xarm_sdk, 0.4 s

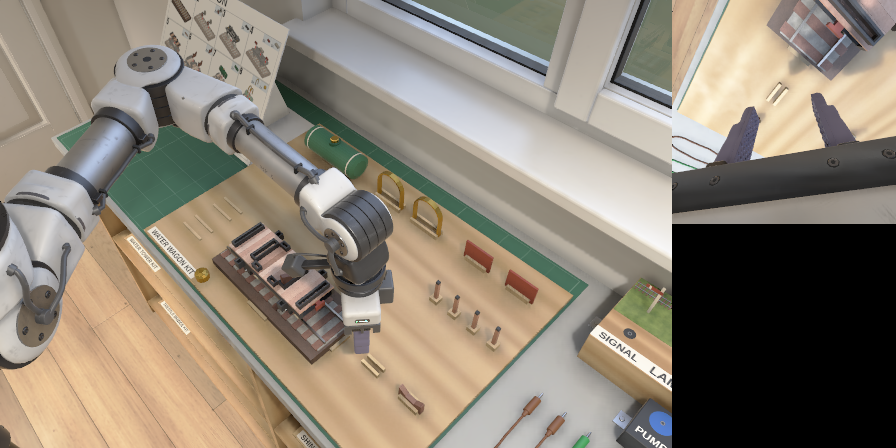R 562 -215 114, 0 1 -100, 75 67 0, 57. Base. Camera 236 -476 817, 49 44 -75, 62 -78 -5
arm.set_servo_cartesian([562.0, -215.3, 113.6, 179.7, -0.2, 131.8])
arm.set_gripper_position(444)
base.move(0.0, 0.0, 0.0)

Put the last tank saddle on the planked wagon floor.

arm.set_servo_cartesian([554.1, -276.8, 92.4, 179.7, 0.1, 150.0])
